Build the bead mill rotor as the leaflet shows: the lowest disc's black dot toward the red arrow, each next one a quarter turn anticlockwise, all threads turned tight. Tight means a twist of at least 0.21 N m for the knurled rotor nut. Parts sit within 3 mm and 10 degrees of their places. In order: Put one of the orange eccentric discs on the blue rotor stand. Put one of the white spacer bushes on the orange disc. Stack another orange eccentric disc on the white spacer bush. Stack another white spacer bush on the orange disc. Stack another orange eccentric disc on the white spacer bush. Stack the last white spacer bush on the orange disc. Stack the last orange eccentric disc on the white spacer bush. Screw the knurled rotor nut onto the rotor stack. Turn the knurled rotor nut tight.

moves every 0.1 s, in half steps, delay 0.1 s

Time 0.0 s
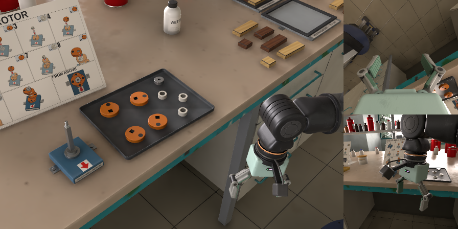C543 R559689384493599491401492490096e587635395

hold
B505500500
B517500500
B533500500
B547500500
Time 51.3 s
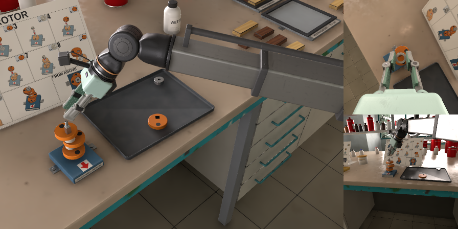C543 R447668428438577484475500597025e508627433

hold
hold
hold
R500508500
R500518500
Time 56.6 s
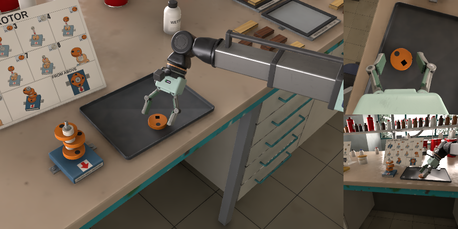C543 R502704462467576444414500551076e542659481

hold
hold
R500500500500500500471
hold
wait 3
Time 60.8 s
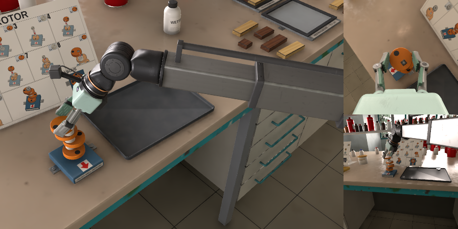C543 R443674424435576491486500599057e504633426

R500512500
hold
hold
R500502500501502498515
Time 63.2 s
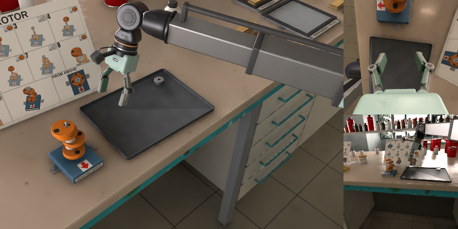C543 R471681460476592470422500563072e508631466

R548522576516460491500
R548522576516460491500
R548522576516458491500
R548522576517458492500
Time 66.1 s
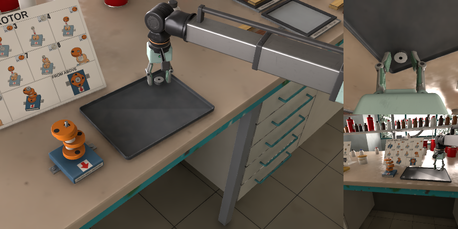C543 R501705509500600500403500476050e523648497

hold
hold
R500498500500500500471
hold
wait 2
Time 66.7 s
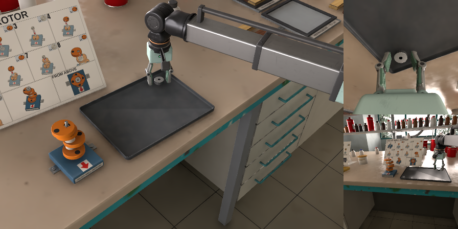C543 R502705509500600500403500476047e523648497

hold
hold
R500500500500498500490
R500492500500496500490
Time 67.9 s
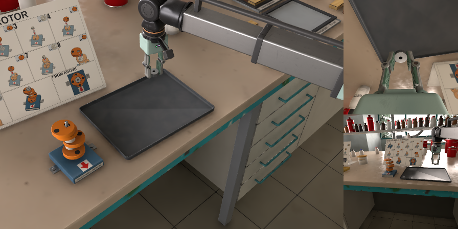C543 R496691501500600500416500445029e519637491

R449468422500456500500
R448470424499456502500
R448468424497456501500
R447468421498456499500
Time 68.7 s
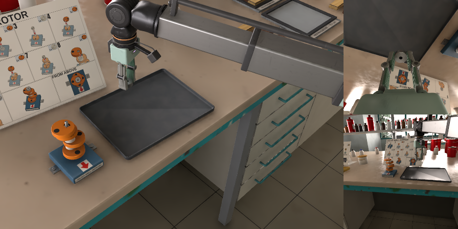C543 R478680473500600500457500410029e502627467

R449468422500456500500
R449468422499456502500
R449470422499456502500
R447470421500456500500
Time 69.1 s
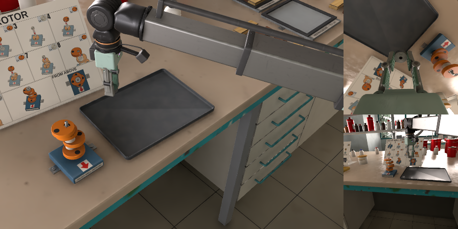C543 R468674459500600500483500401029e493621454

R447470421500456500500
R447472421500456500500
R447478421498456499500
R447484421498456499500
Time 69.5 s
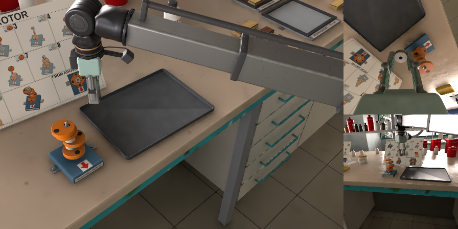C543 R459669445500600500511500401029e484617442

R447490421500456500500
R450494425499460502500
R455498431499464502500
R466500448500472500500
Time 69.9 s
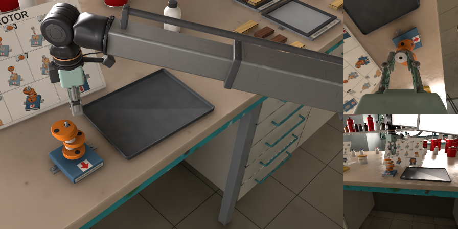C543 R450668431500600500536500407029e475615430

R478502465500474500500
R490500483500450500500
R496500495499418502500
R498500499500394500500
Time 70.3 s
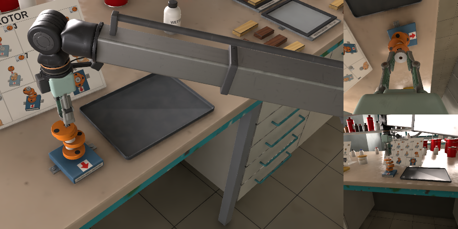C543 R446668426500600500558500419029e470615423

R500500500500386500500
R500500500500384500500
R500500500500382500500
R500498500500382500500
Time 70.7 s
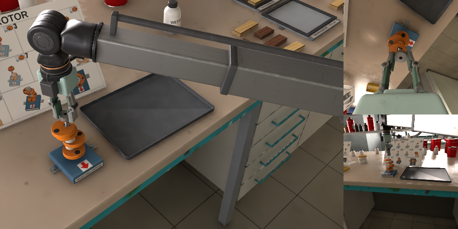C543 R446668425500600500597500475029e470615423

R500498500500382500500
R500498500500384500500
R500500500500390500500
R500500500500422500500
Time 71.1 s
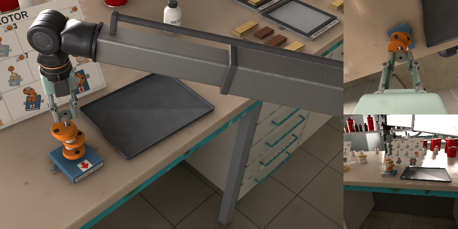C543 R446668425500600500593500537029e470615423

hold
hold
hold
hold
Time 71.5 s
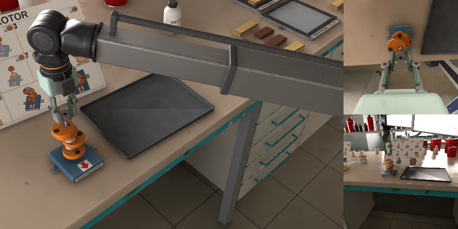C543 R446668425500600500575500566029e470615423

R499504502
R498510503
R497514505
R498514503
R499512502
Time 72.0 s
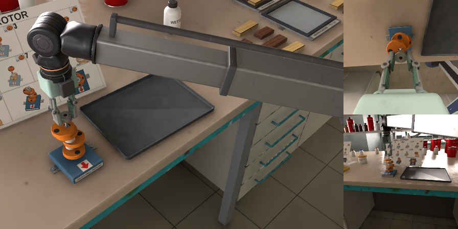C543 R445670426500600500575500566029e470616424

R500512500
hold
R500504500
hold
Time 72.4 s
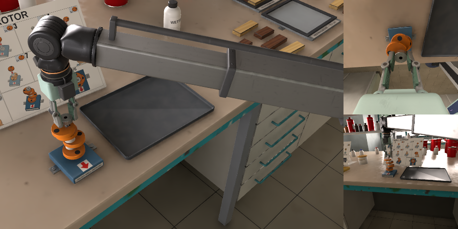C543 R445672426500600500575500566029e470618424

hold
R500504500
R500508500500506500500
R500508500500542500500
R500504500500584500500
R500502500500616500500
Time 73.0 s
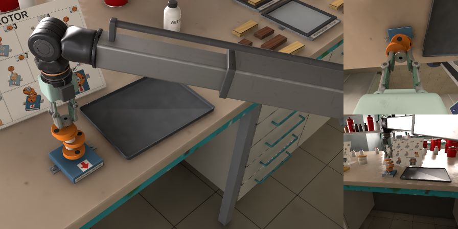C543 R445673426500600500579500561029e470619424

R500502500500626500500
R500502500500628500500
R500502500500628500500
R500502500500630500500
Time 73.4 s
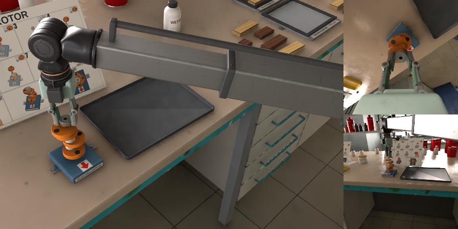C543 R445673426500600500600500492029e470619424

R500502500500630500500
R500502500500628500500
R500502500500628500500
R500502500500628500500
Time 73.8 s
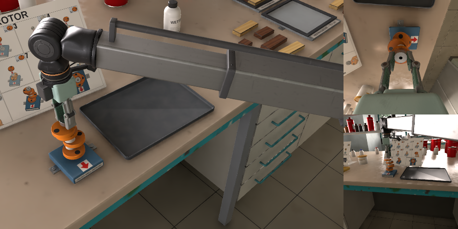C543 R445673426500600500564500423029e470619424

R500502500500630500500
R500502500500628500500
R500502500500628500500
R500502500500628500500
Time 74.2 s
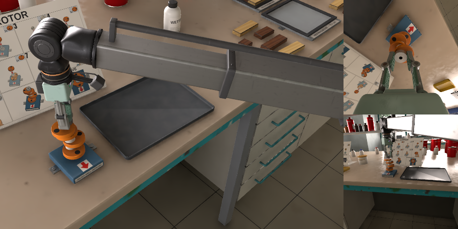C543 R445673426500600500490500400029e470619424

R500502500500630500500
R500502500500630500500
R500502500500628500500
R500502500500628500500
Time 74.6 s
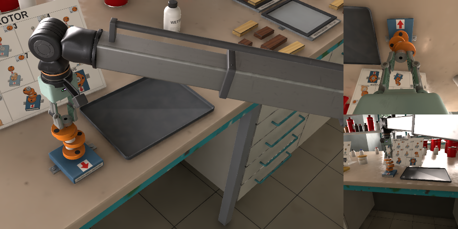C543 R445673426500600500422500437029e470619424

R500502500500628500500
R500502500500628500500
R500502500500628500500
R500502500500630500500
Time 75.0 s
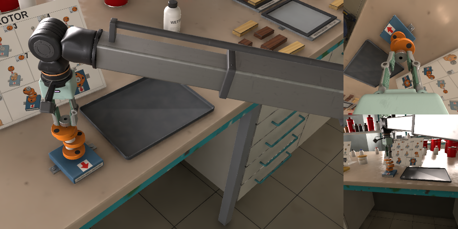C543 R445673426500600500401500511029e470619424

R500502500500630500500
R500502500500628500500
R500500500500620500500
R500500500500584500500
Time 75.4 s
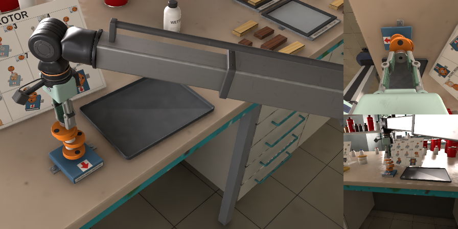C543 R445673426500600500438500578029e470619424

R500500500500544500500
hold
hold
hold
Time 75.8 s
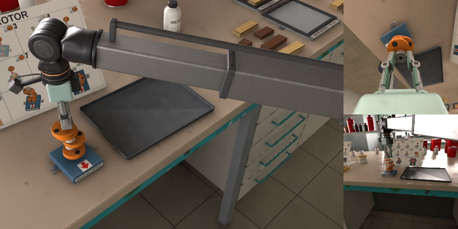C543 R445673426500600500471500596029e470619424

R500502500500500500512
hold
hold
hold
R500500500500492500500
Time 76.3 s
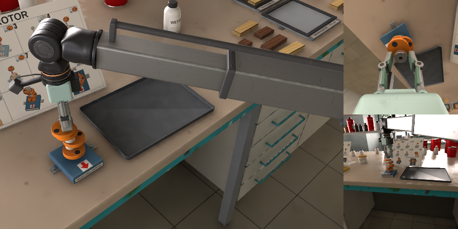C543 R445673426500600500471500596041e470620424

R500498500500454500500
R500500500500408500500
R500500500500378500500
R500500500500366500500
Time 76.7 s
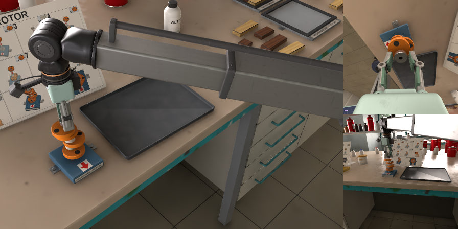C543 R445673426500600500449500586041e470619424

R500500500500364500500
R500500500500364500500
R500500500500364500500
R500500500500364500500
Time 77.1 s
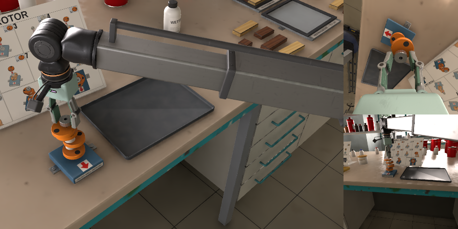C543 R445673426500600500405500531041e470619424

R500500500500364500500
R500500500500364500500
R500500500500364500500
R500500500500364500500
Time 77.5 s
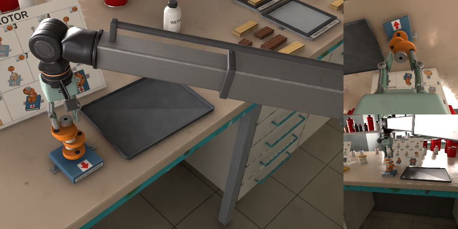C543 R445673426500600500414500450041e470619424

R500500500501364498500
R500500500501364498500
R500500500500364500500
R500500500500364500500
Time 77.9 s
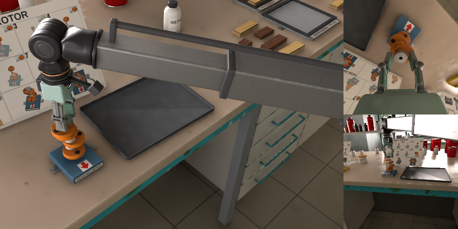C543 R445673426500600500490500401041e470619424

R500500500500364500500
R500500500500364500500
R501500498500364500500
R500500500500364500500
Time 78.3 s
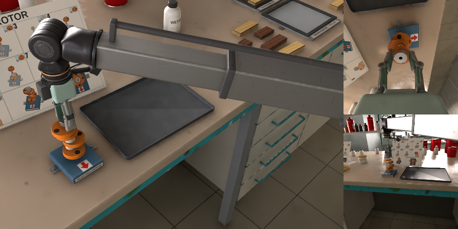C543 R445673426500600500567500426041e470619424

R500500500500364500500
R500500500500364500500
R500500500500366500500
R500500500500366500500
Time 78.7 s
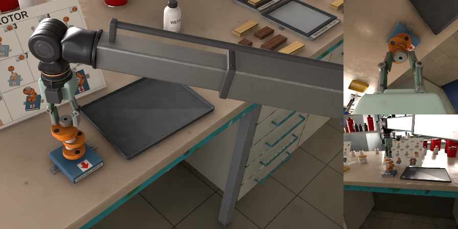C543 R445673426500600500600500500041e470619424

R500500500500364500500
R500500500500372500500
R500500500500410500500
R500500500500454500500
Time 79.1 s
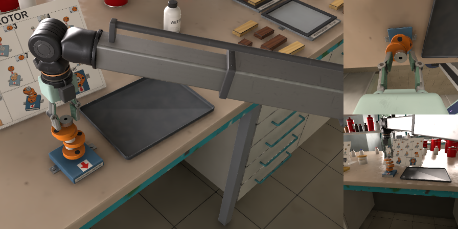C543 R445673426500600500568500574041e470619424

hold
hold
hold
R500500500500502500479
hold
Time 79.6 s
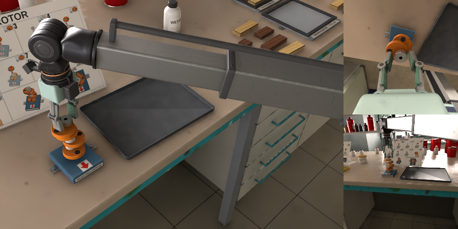C543 R445673426500600500551500586041e470619424

hold
hold
hold
hold
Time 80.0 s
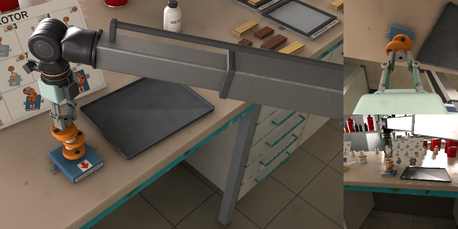C543 R445673426500600500552500585029e470619424

R500500500500506500500
R500500500500542500500
R500500500500584500500
R500500500500614500500
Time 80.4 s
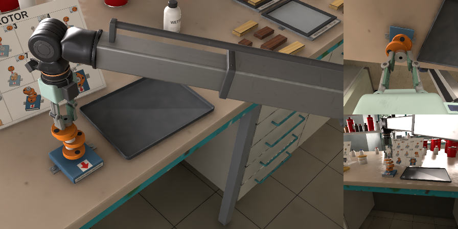C543 R445673426500600500563500577029e470619424

R500500500500624500500
R500500500500626500500
R500500500500626500500
R502500501500626500500
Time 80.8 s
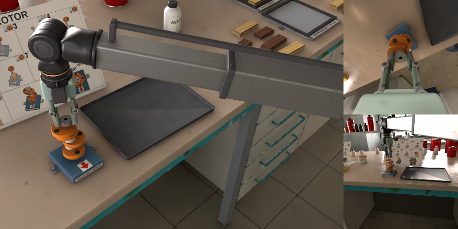C543 R445673426500600500599500513029e470619424

R502500501500626500500
R502500501500628500500
R502500501500628500500
R503500499500626500500
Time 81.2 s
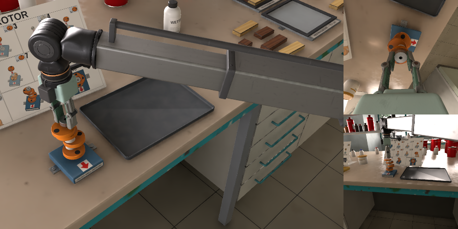C543 R445673426500600500580500440029e470619424

R503500499500626500500
R503500499500626500500
R503500499500626500500
R503500499500626500500
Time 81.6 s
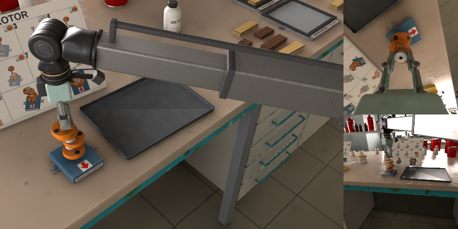C543 R445673426500600500514500401029e470619424

R503500499500628500500
R503500499500628500500
R503500499500626500500
R503500499500626500500
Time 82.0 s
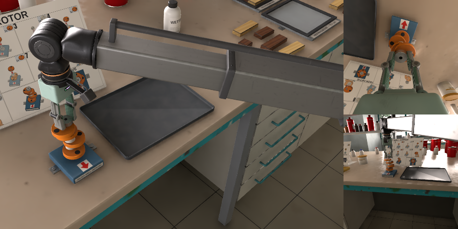C543 R445673426500600500440500420029e470619424

R503500499500626500500
R501500498500626500500
R501500498500626500500
R501500498500626500500
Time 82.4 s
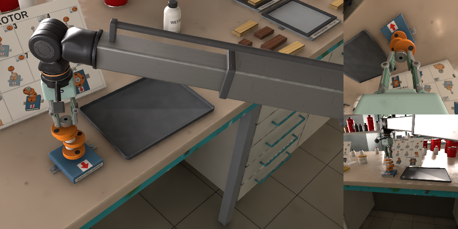C543 R445673426500600500401500484029e470620424

R501500498500628500500
R501500498500628500500
R501500498500626500500
R501500498500626500500
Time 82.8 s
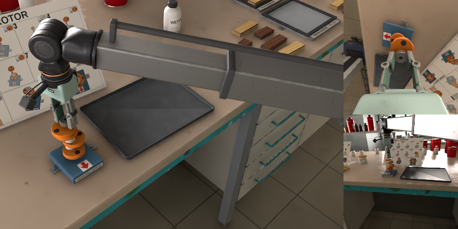C543 R445673426500600500419500559029e470620424

R501500498500620500500
R501500498500584500500
R501500498500542500500
hold
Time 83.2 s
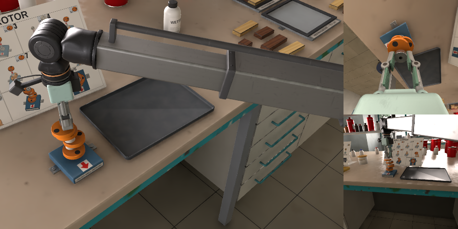C543 R445673426500600500470500595029e470620424

hold
hold
R501500498500500500512
hold
hold
